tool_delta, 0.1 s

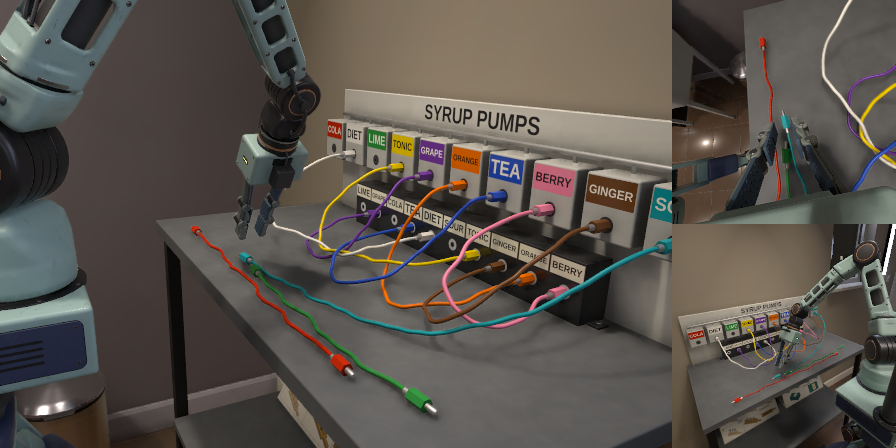R -144 283 996, -29 87 41, 82 0 57, 27. Base. Camera 1221, 1 27 96, 100 -2 0

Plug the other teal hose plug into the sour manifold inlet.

R500500507501500499500 B500500500
